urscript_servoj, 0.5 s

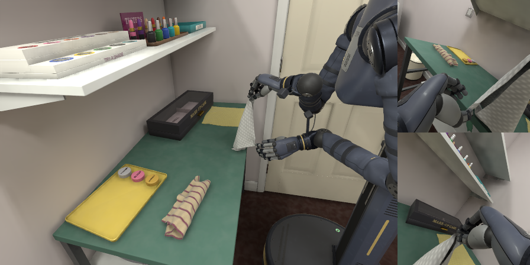R joints 18 1 -72 123 -68 -113 57, 405 -22 715, 59 -26 -77, 70 -31 64, 0, tips 15 40 126, 22 52 126, 5 51 126, -13 47 122, -27 49 109. L joints -22 5 -54 101 90 72 -14, 342 21 527, 87 -32 -38, -36 -93 -5, 30, tips 15 -24 124, 21 -69 125, 4 -69 126, -13 -70 122, -27 -72 109. Torso joints 785. Base. Camera 230 784 1021, 40 -77 -50, -90 -44 -6
servoj([0.3184, 0.0246, -1.2632, 2.1467, -1.1797, -1.9641, 0.9902]) # right
rq_move(255) # right
set_thumb([0.015, 0.040, 0.126]) # right
set_index([0.022, 0.052, 0.126]) # right
set_middle([0.005, 0.051, 0.126]) # right
set_ring([-0.013, 0.047, 0.122]) # right
set_little([-0.027, 0.049, 0.109]) # right
servoj([-0.3883, 0.0925, -0.9412, 1.7616, 1.5648, 1.2564, -0.2499]) # left
rq_move(176) # left
set_thumb([0.015, -0.024, 0.124]) # left
set_index([0.021, -0.069, 0.125]) # left
set_middle([0.004, -0.069, 0.126]) # left
set_ring([-0.013, -0.070, 0.122]) # left
set_little([-0.027, -0.072, 0.109]) # left
set_torso([0.785])
set_base([0.000, 0.000, 0.0000])

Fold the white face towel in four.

set_thumb([0.018, 0.070, 0.112]) # right
set_index([0.020, 0.034, 0.118]) # right
set_middle([0.005, 0.044, 0.122]) # right
servoj([-0.3892, 0.0600, -0.9318, 1.7556, 1.5836, 1.2666, -0.2314]) # left
rq_move(175) # left
set_base([0.000, 0.000, -0.0002])
